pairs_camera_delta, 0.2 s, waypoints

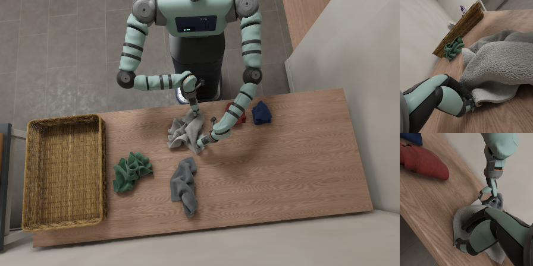R -24 -129 1221, 2 25 97, 22 94 -25, 22, tips 13 24 103, 18 56 104, 3 61 104. L 11 57 1185, -2 21 98, 88 -47 12, 0, tips 14 -35 102, 17 -49 104, 4 -47 104. Base. Camera 1186, -1 -20 -98

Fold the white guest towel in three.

R: position x=+0 y=+1 z=+2 rotation rx=+0.1 ry=+0.0 rz=+0.0 grip=-18 thumb thumb_x=+0 thumb_y=+9 thumb_z=-1 index index_x=+0 index_y=-7 index_z=+0 middle middle_x=+0 middle_y=-7 middle_z=+0 | L: position x=+1 y=+1 z=+3 rotation rx=+0.1 ry=+0.1 rz=-0.1 grip=-1 thumb thumb_x=+1 thumb_y=-14 thumb_z=-6 index index_x=+0 index_y=+11 index_z=-4 middle middle_x=+0 middle_y=+3 middle_z=-2 | base forward=-1 left=-1 turn_left=+0.0
